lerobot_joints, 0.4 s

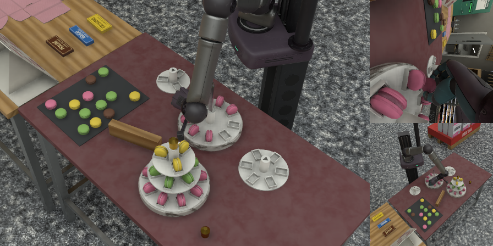R joints -45 61 6 85 144 -85 -77, 361 208 68, -53 -48 -70, 68 -73 0, 23, tips 15 21 124, 15 72 125, 7 45 63, -10 42 56, -22 41 51. Torso joints 752. Base. Camera 665 1454 1439, -15 -64 -75, -98 22 1
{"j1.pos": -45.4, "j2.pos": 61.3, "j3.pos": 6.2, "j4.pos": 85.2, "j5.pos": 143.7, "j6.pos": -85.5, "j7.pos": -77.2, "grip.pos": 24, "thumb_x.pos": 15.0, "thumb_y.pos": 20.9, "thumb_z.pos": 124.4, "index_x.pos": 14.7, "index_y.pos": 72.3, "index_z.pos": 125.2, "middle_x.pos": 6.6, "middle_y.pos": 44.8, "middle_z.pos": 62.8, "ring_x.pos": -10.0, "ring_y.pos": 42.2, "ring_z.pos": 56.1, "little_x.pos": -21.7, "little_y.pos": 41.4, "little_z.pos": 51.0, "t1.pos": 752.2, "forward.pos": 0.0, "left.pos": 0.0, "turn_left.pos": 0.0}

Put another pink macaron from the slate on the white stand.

{"j1.pos": -45.2, "j2.pos": 62.8, "j3.pos": 6.4, "j4.pos": 84.6, "j5.pos": 143.4, "j6.pos": -84.4, "j7.pos": -76.7, "grip.pos": 8, "thumb_x.pos": 15.9, "thumb_y.pos": 32.0, "thumb_z.pos": 122.9, "index_x.pos": 16.7, "index_y.pos": 61.4, "index_z.pos": 123.5, "middle_x.pos": 6.6, "middle_y.pos": 44.9, "middle_z.pos": 62.8, "ring_x.pos": -10.5, "ring_y.pos": 41.7, "ring_z.pos": 56.6, "little_x.pos": -21.0, "little_y.pos": 40.5, "little_z.pos": 51.6, "t1.pos": 752.3, "forward.pos": 0.1, "left.pos": -0.1, "turn_left.pos": 0.0}
